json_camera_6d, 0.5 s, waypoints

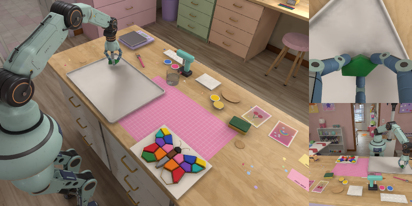R -263 -277 1445, -2 71 71, 91 30 -28, 42, tips 0 -29 146, 26 14 146, -25 15 146. Base. Camera 891, 2 -70 -71
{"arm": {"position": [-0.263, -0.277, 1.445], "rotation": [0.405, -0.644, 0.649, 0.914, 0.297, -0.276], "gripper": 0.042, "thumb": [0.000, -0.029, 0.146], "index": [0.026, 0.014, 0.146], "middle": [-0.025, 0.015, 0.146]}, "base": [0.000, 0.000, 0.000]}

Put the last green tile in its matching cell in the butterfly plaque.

{"arm": {"position": [-0.189, -0.152, 1.310], "rotation": [0.038, -0.684, 0.728, 0.999, 0.010, -0.043], "gripper": 0.027, "thumb": [0.000, -0.022, 0.144], "index": [0.017, 0.010, 0.143], "middle": [-0.014, 0.008, 0.142]}, "base": [0.000, 0.000, 0.000]}
